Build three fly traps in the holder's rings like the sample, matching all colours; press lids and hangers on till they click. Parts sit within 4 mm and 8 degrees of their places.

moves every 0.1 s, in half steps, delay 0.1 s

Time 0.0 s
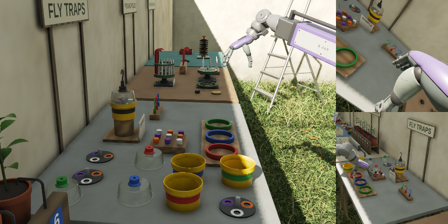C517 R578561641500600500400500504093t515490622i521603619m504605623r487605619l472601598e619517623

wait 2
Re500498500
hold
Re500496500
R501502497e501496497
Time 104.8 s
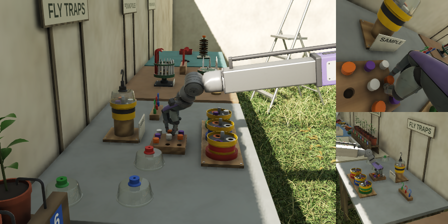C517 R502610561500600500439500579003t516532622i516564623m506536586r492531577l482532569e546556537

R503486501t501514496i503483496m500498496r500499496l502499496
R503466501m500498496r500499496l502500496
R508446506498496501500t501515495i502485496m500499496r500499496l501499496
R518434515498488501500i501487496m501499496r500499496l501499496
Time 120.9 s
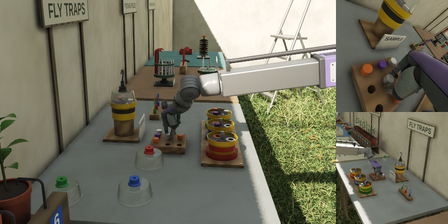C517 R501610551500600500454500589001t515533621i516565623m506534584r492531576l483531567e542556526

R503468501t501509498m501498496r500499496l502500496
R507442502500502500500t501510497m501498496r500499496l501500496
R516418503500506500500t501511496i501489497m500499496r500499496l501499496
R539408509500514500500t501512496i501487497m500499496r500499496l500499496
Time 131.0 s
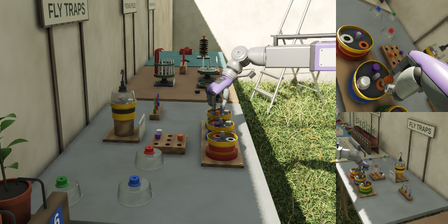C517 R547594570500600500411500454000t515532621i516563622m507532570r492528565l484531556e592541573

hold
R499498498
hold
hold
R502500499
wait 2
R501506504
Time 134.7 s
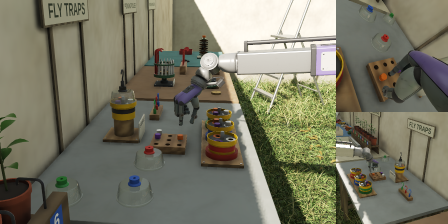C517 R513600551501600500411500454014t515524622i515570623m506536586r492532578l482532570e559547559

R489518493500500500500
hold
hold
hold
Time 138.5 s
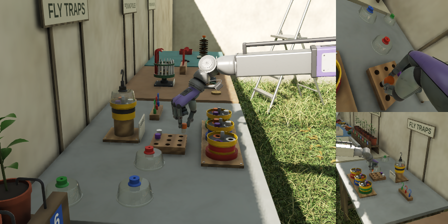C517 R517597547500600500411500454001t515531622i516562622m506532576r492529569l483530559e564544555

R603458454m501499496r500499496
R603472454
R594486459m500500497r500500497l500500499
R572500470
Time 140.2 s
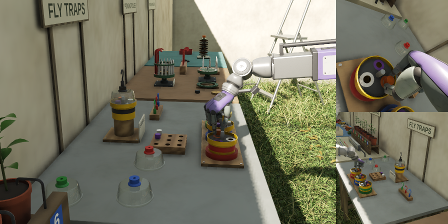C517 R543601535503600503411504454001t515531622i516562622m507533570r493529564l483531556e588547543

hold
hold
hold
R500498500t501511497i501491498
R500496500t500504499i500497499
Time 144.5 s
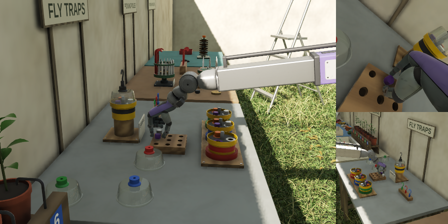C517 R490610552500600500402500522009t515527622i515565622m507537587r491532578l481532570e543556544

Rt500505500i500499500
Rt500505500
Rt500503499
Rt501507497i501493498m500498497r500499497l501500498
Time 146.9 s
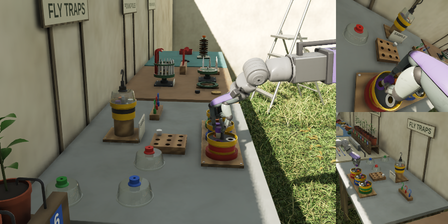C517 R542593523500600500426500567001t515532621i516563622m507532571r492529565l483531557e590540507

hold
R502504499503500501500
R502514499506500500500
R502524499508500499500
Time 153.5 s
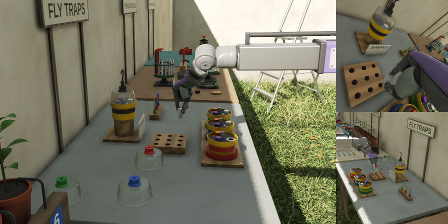C517 R516584548499600500454500589000t515533621i515565623m507532573r492528567l483531557e558533523

R614480436499546498500
R616488435499546498500m500500498r500500497
R614500436499546498500
R607514440499544498500
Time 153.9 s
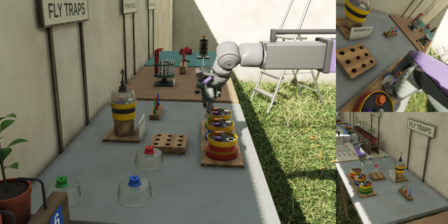C517 R536581537499600500481500598000t515533621i515565623m507532571r492528565l483531557e569531512

R588534453499536498500
R566548464499526496500
R537552479499514496500
R515544493499506498500
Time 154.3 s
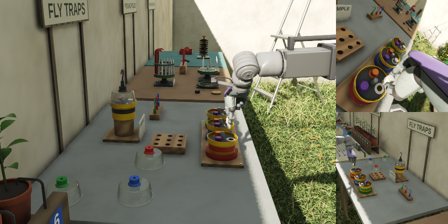C517 R553590527500600500504500600000t515533621i515565623m507532571r492528564l483531557e581538501

R503528501
hold
R503500501
hold
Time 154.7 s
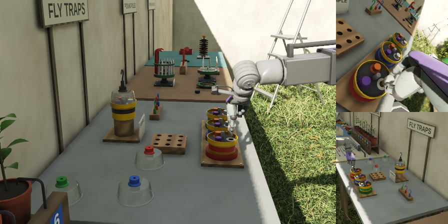C517 R553593527500600500504500600000t515533621i515565623m507532571r492528564l483531557e581541501

hold
R505504503495500504500
R508510504490500509500
R508522504
R503532503497500503500
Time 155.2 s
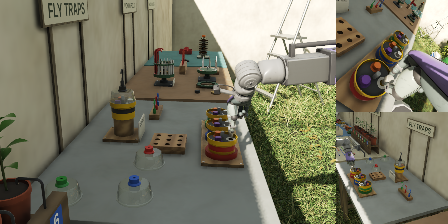C517 R554596527496600496504504600000t515533621i515565623m507532571r492528564l483531557e584542503

R501534502
R501528502
R501516502
R501506502
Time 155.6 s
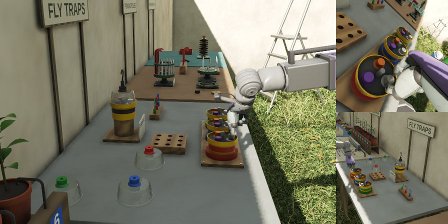C517 R554602527496600495504505600000t515533621i515565623m507532571r492528564l483531557e583547503

hold
hold
R503498501t501507498i501493499r500500499
R503496501t500501500i500501500r500500499
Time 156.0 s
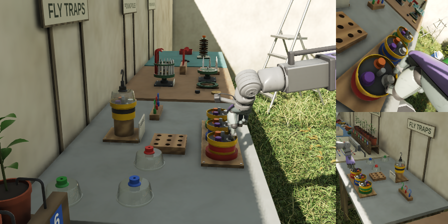C517 R554602527496600495504505600001t515533621i515565623m507532570r492528564l483531557e583547503

R500496500t500499500r499500500
R500496500i500501500r499500500
Rt500499499i500501500r500500499
Rr500500499
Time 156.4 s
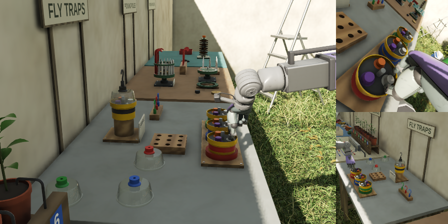C517 R554601527496600495504505600003t515531622i515566623m507532570r492528565l483531557e583546503

Rt500495500i499505500m500500501r500500501l500500501
R503496501t500494500m500500506r500501506l500500502
R503488501t500495501i500503500m500502511l500500508
R501478502m500501508r499503507l500500508
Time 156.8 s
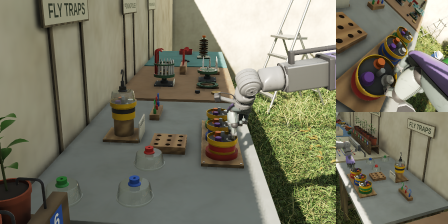C517 R554600527496600495504505600010t515526621i515570623m507532576r492529569l483530559e583546503

R501468502501500497500r499502508l500501509
R501462502505500496500m499501503r500501503l500501504
R500462500506500494500m499501503r500501503l500501502
R500468500506500494500r500501502l500501502
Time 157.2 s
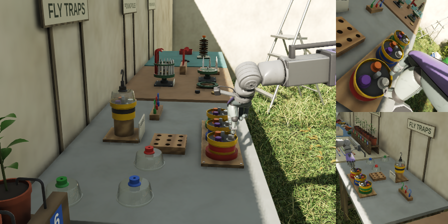C517 R554595527497600497504503600012t515525622i515570623m507534581r492531575l482531567e583542503

Rm500501503
R503492501m500501503l500501504
Rm500501503l500501502
Rm500501502l500501502
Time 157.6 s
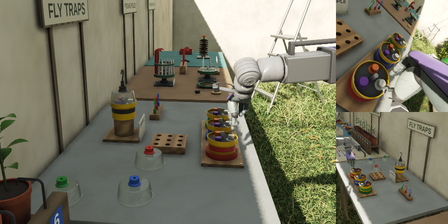C517 R554591527500600500504500600013t515525622i515570623m506535586r491532578l482532570e581539501

Rm500501502l500500501
Rm500501501
hold
R501500502
hold
R501500502
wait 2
Rt500499500i500502500m500501501
Rt500492501i501510500m499506511
Rt500480502i503521499m498522527
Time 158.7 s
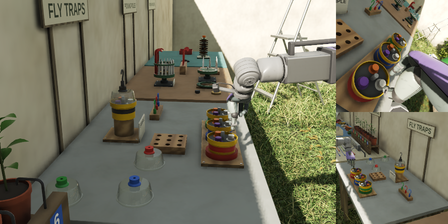C517 R554592527500600500504500600014t515525622i515571623m506536587r491532578l482532570e581539501

Rt500471501i507528497m498552534
Rt500473499i506524496m501560524
Ri505514497m502544509
Rm502524500
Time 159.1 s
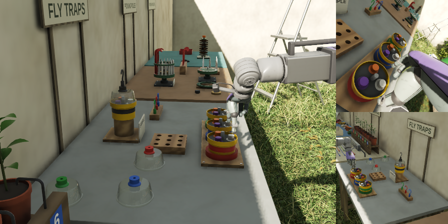C517 R554592527500600500504500600086t514495623i522601620m505591624r491532578l482532570e581539501

hold
Ri501500500
B502502500
B507508500
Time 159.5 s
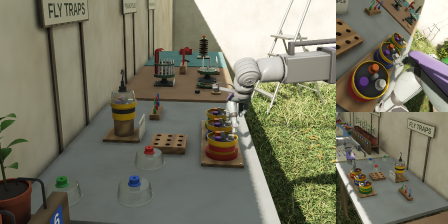C517 R554592527500600500504500600093t515490622i524603619m506605623r491532578l482532570e581539501

B514517500
B521526500
B527533500
B532539501
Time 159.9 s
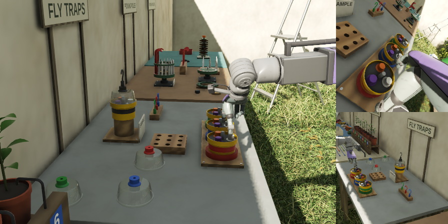C517 R546592519500600499504501600093t515490622i524603619m506605623r491532578l482532570e572539491

B536544501
B539547500
B541550500
B542551501
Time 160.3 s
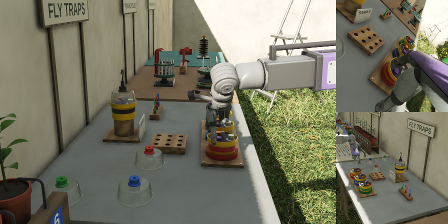C517 R529592500500600499504501600093t515490622i524603619m506605623r491532578l482532570e554539471

B540549501
B538546500
B534542500
B529535500
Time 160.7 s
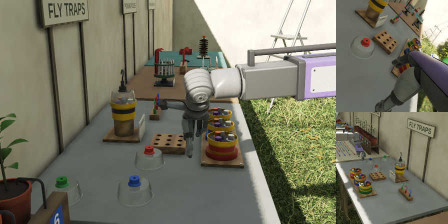C517 R510592479500600500504500600093t515490622i524603619m506605623r491532578l482532570e536539451

B524528500
B518521500
B510513501
hold
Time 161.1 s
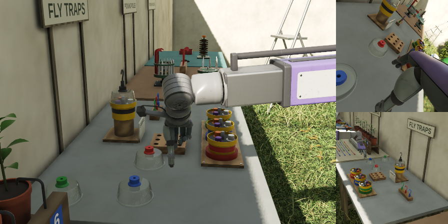C517 R501592469500600500504500600093t515490622i524603619m506605623r491532578l482532570e529539443

hold
hold
hold
hold
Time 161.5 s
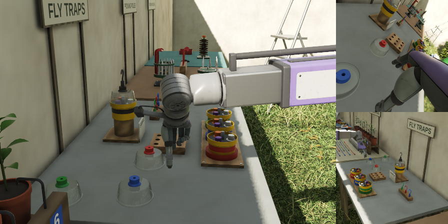C517 R500592468500600500504500600093t515490622i524603619m506605623r491532578l482532570e528539441

hold
R482492502500494500500m500499500
R460488500500486500500t500504500i500497501m500495500
R436494489500474500500t500508500i500494502m500492500
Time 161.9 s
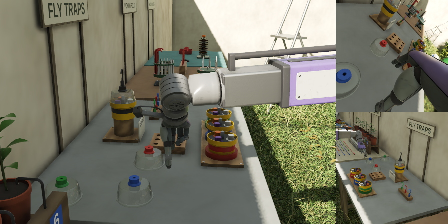C517 R499591467500600500502500600093t515490622i524603619m506605623r491532578l482532570e527539441

R420508479500464500500t500510500i500491503m500490500
R416522474501462502500t500510499i500490502m500489500
R423532476501466502500t500510500i500489502m500489500
R448536483501476502500t500511500i500490501m500489500
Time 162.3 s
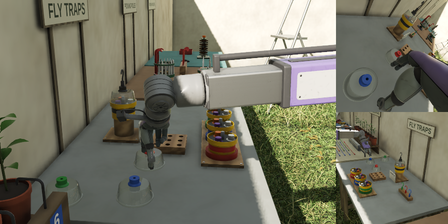C517 R482594463501600500478500598075t515502622i524593622m506592623r491532578l482532570e515542439

R472534490499486503500t500510500i500490501m500489500
R491522497t500508500i500490500m500489500
Rt500506500i500489500m500490500
R503500501500500500500t500505500i500497500m500495500
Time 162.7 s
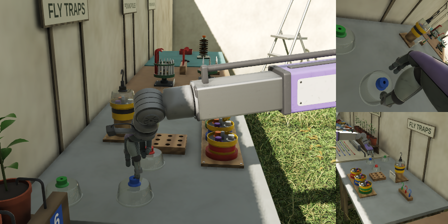C517 R476599461500600500470500595051t515513622i524580623m506579623r491532578l482532570e513546438

Rt500506500i500496500m500496500
Rt500499500i500499500m500499500
Rt500501499i500495499m500496499r500499498l501500499
Rt500497500i500499500m500499500r500499500l500500501
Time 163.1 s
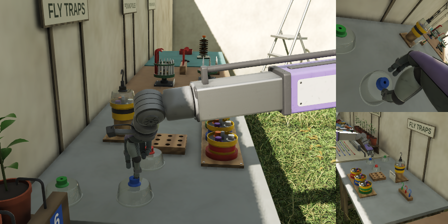C517 R476599461500600500470500595041t515517622i524573623m506573622r491531578l482532570e513546438

Rt500502500i500499500
R503500501t500501500i500502500
R501512504t501507499i500498500m500498500r500500498l501500499
R501522504t500502500i500499500m500501500r500500499l501501500
R501528504t500502500i499500500m501500500
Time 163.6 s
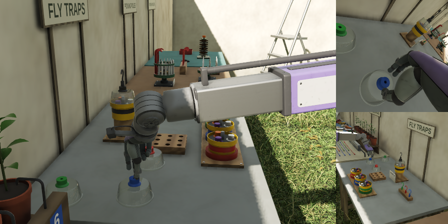C517 R476602462500600500470500595037t515521622i524573623m506572623r491531578l482532570e513548438

R501526502i500501500m500502500
R501522502t500501500l500500501
R503516501
R503508501
